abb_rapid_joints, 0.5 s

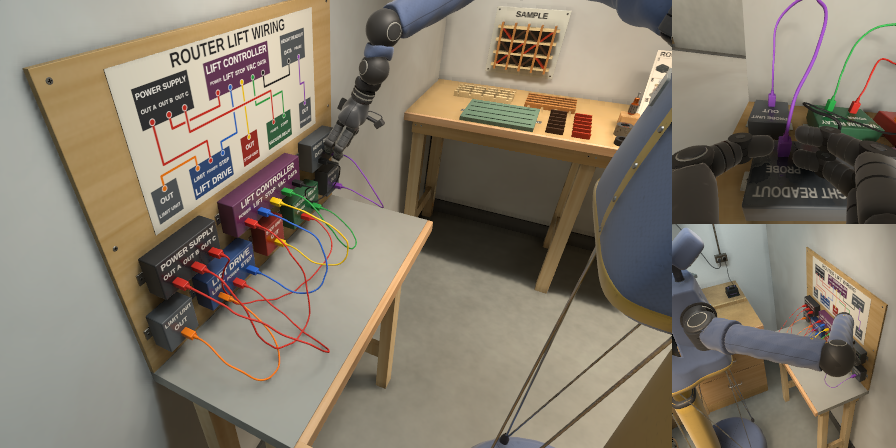R joints 102 55 -119 111 -54 -17 52, 791 -351 218, 37 4 -93, 0 100 4, 22, tips 0 -23 158, 15 22 160, -15 22 160. Torso joints 869. Base. Camera 332 683 768, 33 -74 -58, -91 -41 0
MoveAbsJ [102.0,55.4,-119.4,111.3,-54.4,-16.9,52.1], vmax, fine, tool0;
g_MoveTo 22.2;
Set_thumb [0.0,-23.0,158.5];
Set_index [15.2,21.7,159.9];
Set_middle [-15.2,21.5,159.9];
Set_torso [868.9];
Set_base [0.0,0.0,0.0];

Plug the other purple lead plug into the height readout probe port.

MoveAbsJ [102.1,55.5,-119.4,111.3,-54.5,-16.8,52.1], vmax, fine, tool0;
g_MoveTo 24.4;
Set_thumb [0.0,-25.4,158.8];
Set_index [15.2,23.0,159.6];
Set_middle [-15.2,22.9,159.9];
Set_base [0.2,0.0,0.0];
